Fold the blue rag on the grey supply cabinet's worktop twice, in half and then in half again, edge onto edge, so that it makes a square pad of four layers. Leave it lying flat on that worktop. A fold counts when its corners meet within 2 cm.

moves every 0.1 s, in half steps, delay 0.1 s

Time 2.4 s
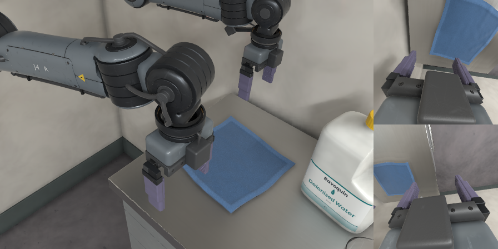C541 R498612343500600500432500427094e417569380 L545629434500600500432500427094e470583483

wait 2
R498500502 L498500500 B501500500
hold
L498500500
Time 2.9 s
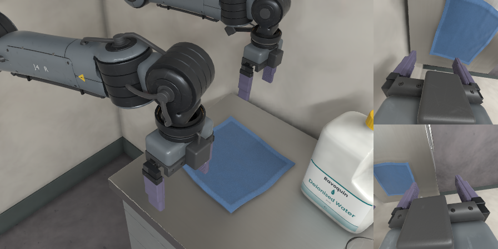C541 R498612343500600500432500427094e417569380 L545629434500600500432500427094e470583483

hold
hold
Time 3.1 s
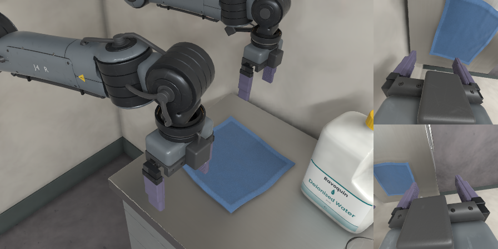C541 R498612343500600500432500427094e417569380 L545629434500600500432500427094e470583483

hold
hold
hold
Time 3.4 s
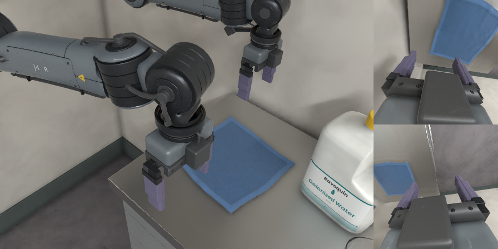C541 R498612343500600500432500427094e417569380 L545629434500600500432500427094e470583483

R488522531500500500493 L485506511500518500493
R476542564500500500484 L467512522500538498484
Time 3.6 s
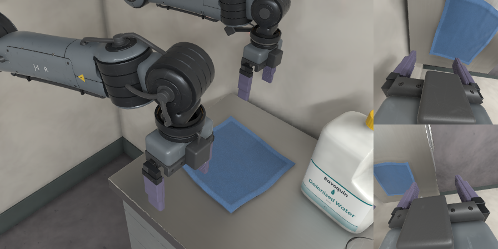C541 R498612343500600500431500427094e417569380 L545629434500600500430500428094e470583483

R463558584 L454520531500546498500
R463558588500498500474 L454520531500548498474
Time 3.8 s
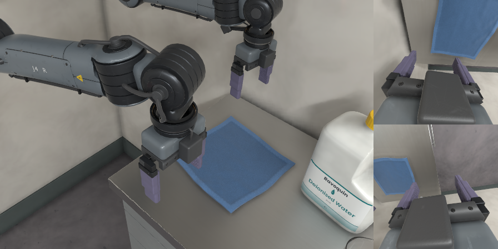C541 R495618352500600500432500427086e413572384 L540631437501600500419501441094e466584485

R463558592500490500500 L454522529500552498500
R460560601500478500489 L448526533500554498472
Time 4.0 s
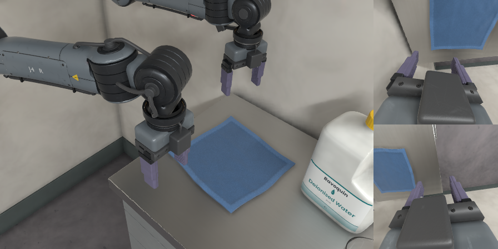C541 R491624361500600500433500426067e406576388 L535633440502600499410501457077e460585488

R458562607498462500500 L444528537500554498500
R456562609498450500489 L444530537500556496489
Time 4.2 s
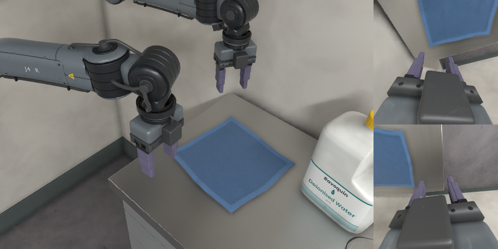C541 R486631373500600499441500419056e400580393 L529636444502600499403502477056e453585491

R456558607498442500500 L446534535500556496500
R456554609498438500490 L444536535500554498489
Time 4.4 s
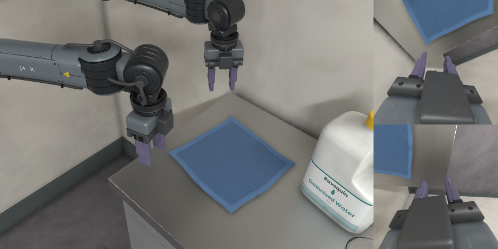C541 R481638385500600498459498409045e393582396 L523640448504600498400504499046e446584495

R458552607496438500500 L444536535500554498500
R460548605496438500500 L446536535500552498500
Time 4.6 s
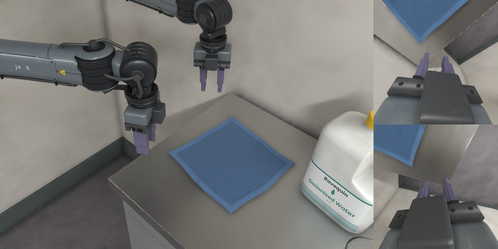C541 R477644397501600497482497402035e387583398 L517644452504600498402504519035e440583499

R462544600498438500500 L448536535500550498500
R462538596500438500500 L450536531500548498500
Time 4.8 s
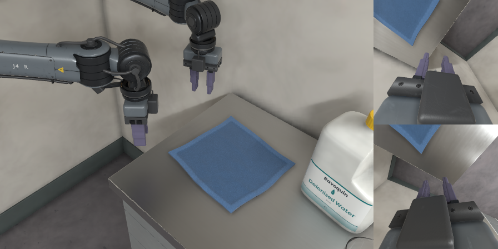C541 R472649408501600495505495400035e383584398 L511648456504600497408505538035e436581504

R465532586498442500500 L454534529500544498500
R470528578498448500500 L459530526500540498500
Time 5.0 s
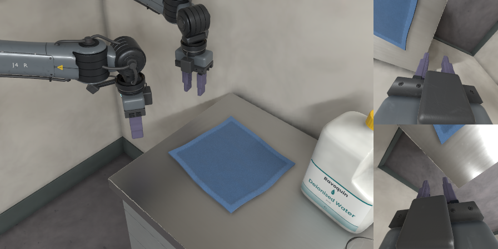C541 R468653419503600495529495404035e381584397 L505652459504600496416506555035e433579511

R476524566498454500500 L467526522500534498500
R479520555498460500500 L471524518500528500500
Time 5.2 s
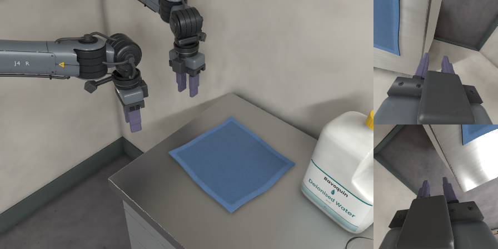C541 R465656427503600495546494412035e381584396 L501655462505600496425507566035e433577518

R486512539500470500500 L479518513500522500500
R489508525500480502500 L486512507498514500500
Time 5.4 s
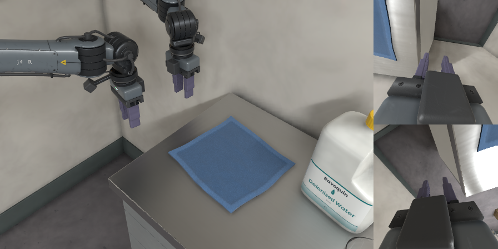C541 R463658433504600494559493419035e382584395 L498657464504600495432506573035e434575523

R495504514500490500500 L494506504500508500500
hold
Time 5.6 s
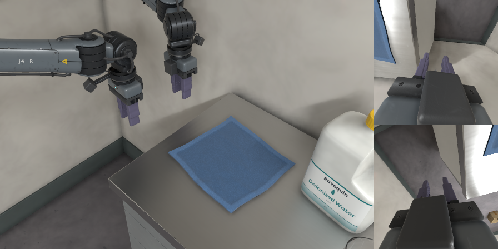C541 R462659435504600494564493423035e383584395 L497658465504600495436507576035e435574525

hold
hold
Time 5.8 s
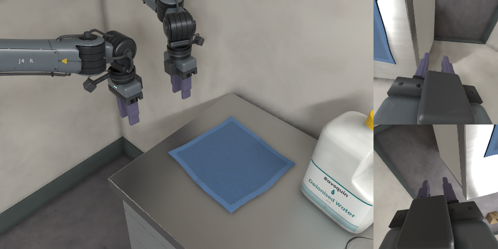C541 R462659435505600494564493423035e383584395 L497659465504600495436507577035e436574526

B501500500
B508502500
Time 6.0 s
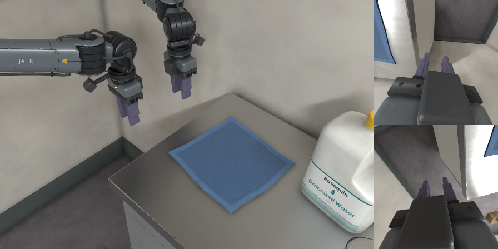C541 R462659435505600494564493423035e383584395 L497659465504600495436507577035e435574526

L500500498 B522505500
R506498496500500500500 B537509501
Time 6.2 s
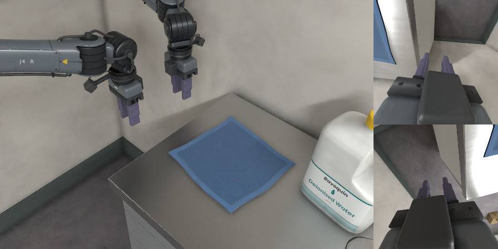C541 R463659434504600495564493423035e384584395 L498659464504600495436506577035e437574525

B548512501
B553513501
